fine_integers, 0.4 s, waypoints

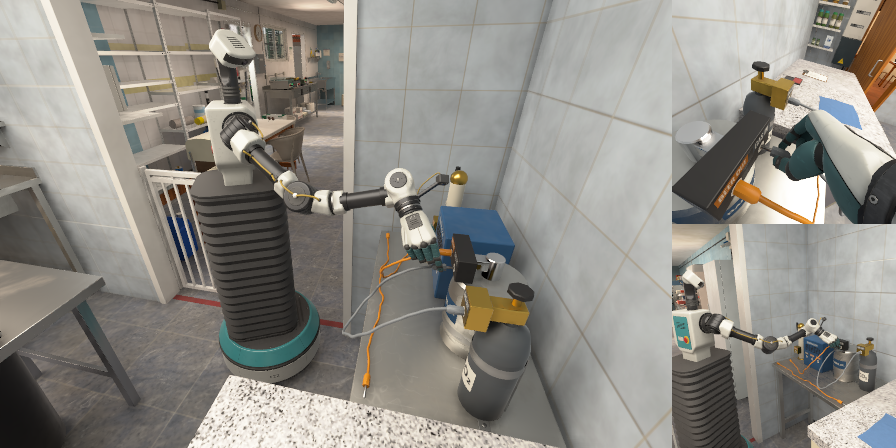R 474 -757 268, 38 -29 -88, -39 -91 14, 3, tips 15 34 125, 15 60 126, 7 45 63, -10 43 56, -22 41 51. Base. Camera 102 -1275 711, 19 85 -49, 97 -23 -1
47444,-75736,26844,27937,-5163,6533,294,1539,3429,12452,1550,5975,12589,673,4472,6297,-991,4339,5557,-2176,4134,5095,0,0,0

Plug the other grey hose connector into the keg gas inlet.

48469,-75996,26997,27931,-5118,6610,0,1943,6800,10810,2259,2544,10852,669,4469,6283,-1003,4366,5532,-2108,4097,5093,-8,4,-4
